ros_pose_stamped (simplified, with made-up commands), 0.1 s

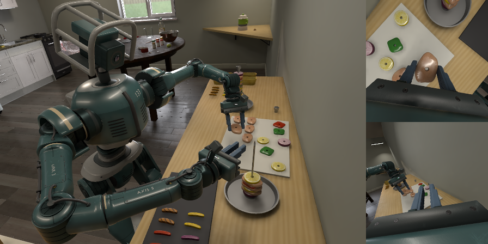R 529 67 278, 16 99 -3, 99 -16 -1, 14. L 380 368 143, 25 -23 -94, -69 -73 -1, 51. Base. Camera 764 -464 704, -56 67 -50, 80 60 -9
right_pose: {position: {x: 0.5294, y: 0.0666, z: 0.2778}, orientation: {x: -0.549, y: -0.463, z: -0.529, w: 0.452}}
right_gripper: {position: 0.0142}
left_pose: {position: {x: 0.3797, y: 0.3677, z: 0.1430}, orientation: {x: 0.915, y: -0.365, z: 0.162, w: 0.062}}
left_gripper: {position: 0.0507}
base: {forward: 0.0000, left: 0.0000, turn_left: 0.000}

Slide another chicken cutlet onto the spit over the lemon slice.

right_pose: {position: {x: 0.5286, y: 0.0646, z: 0.2823}, orientation: {x: -0.548, y: -0.463, z: -0.529, w: 0.453}}
left_pose: {position: {x: 0.4025, y: 0.3333, z: 0.1720}, orientation: {x: 0.935, y: -0.308, z: 0.166, w: 0.054}}
left_gripper: {position: 0.0495}
base: {forward: -0.0001, left: 0.0000, turn_left: 0.000}
